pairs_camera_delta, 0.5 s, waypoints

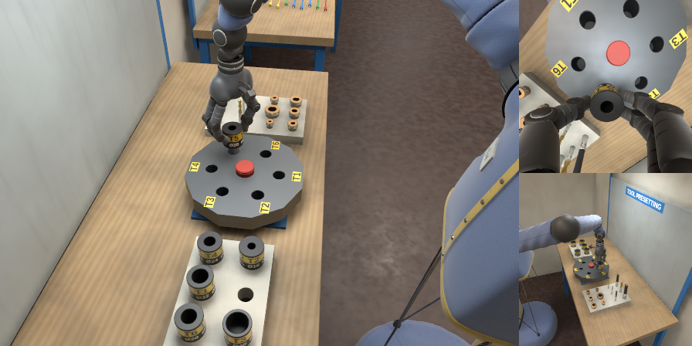R -69 -113 1069, -2 73 69, -82 39 -43, 44, tips 0 -34 176, 15 33 178, -15 33 178. Base. Camera 805, 0 -72 -70

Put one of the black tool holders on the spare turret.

position x=+0 y=+18 z=+18 rotation rx=+0.0 ry=-0.1 rz=+0.0 grip=-15 thumb thumb_x=+0 thumb_y=+24 thumb_z=-8 index index_x=+0 index_y=-20 index_z=-6 middle middle_x=+0 middle_y=-20 middle_z=-6 | base forward=+0 left=+0 turn_left=+0.0
